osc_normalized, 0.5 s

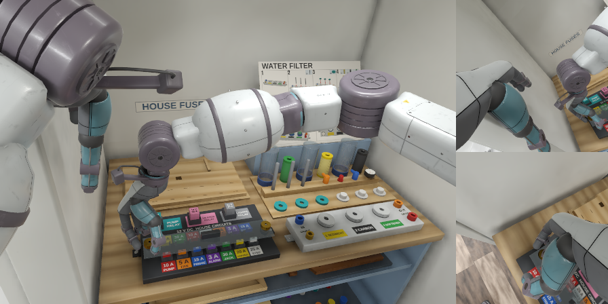R 636 285 87, -51 -6 -86, 79 36 -50, 39, tips 22 17 145, 22 97 146, 9 54 93. L 574 363 409, 25 9 -96, -97 9 -24, 119, tips 22 14 152, 30 -130 154, 6 -130 154. Base. Camera 132 362 650, 75 -41 -52, -44 -90 7

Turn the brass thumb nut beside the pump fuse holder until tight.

[0.028, -0.208, -0.010, 0.000, 0.000, 0.000, 0.34, 0.000, 0.000, 0.000, 0.000, 0.000, 0.000, 0.000, 0.000, 0.000, 0.000, 0.000, 0.000, 0.000, 0.000, 0.000, -1.00, 0.000, 0.000, 0.000, 0.000, 0.000, 0.000, 0.000, 0.000, 0.000, 0.002, -0.001, -0.001]
